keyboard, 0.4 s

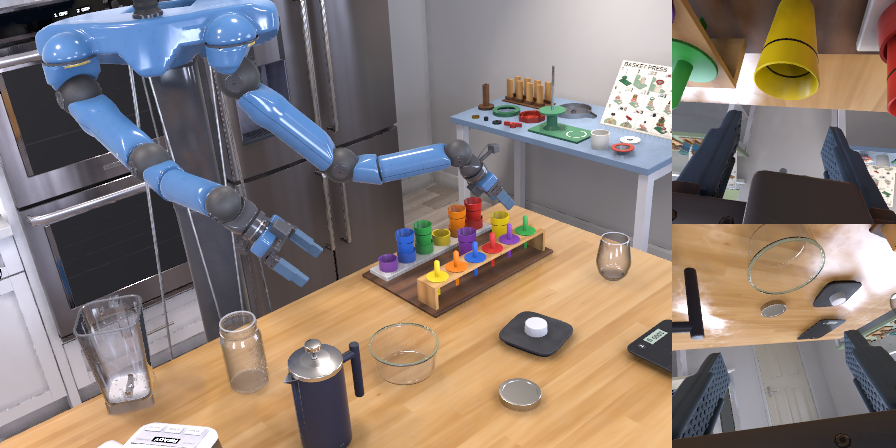R -143 762 1353, 73 67 -13, 28 -12 95, 94. L 380 909 1889, 57 79 23, -37 0 93, 68. Base. Camera 1049, -5 44 89, 99 11 0

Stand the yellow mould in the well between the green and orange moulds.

L> d2 f45 s3
